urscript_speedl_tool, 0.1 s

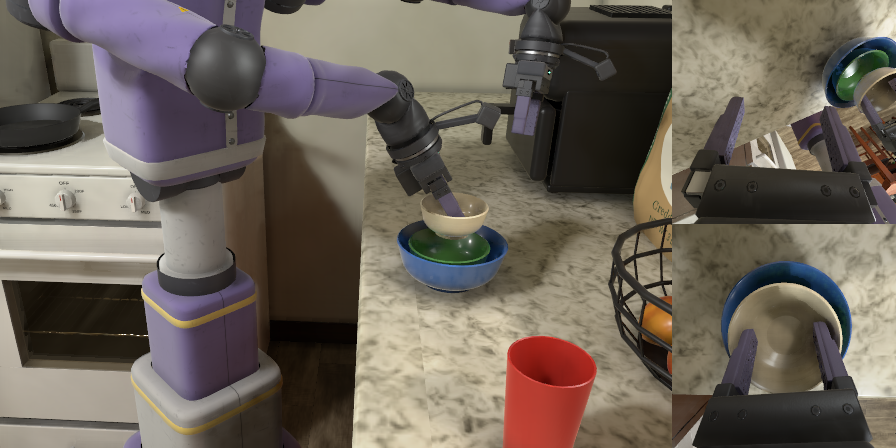R 159 340 790, 53 85 2, 3 0 -100, 49. L 286 270 947, -13 96 -24, -46 -28 -85, 68. Camera 1363, 0 42 91, 100 -1 0

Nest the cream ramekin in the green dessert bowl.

speedl(in_tool([-0.059, -0.003, 0.098, 0.00, 0.00, 0.00]), a=5) # right
rq_move(49) # right
speedl(in_tool([0.000, 0.000, 0.000, 0.00, 0.00, 0.00]), a=5) # left
rq_move(1) # left
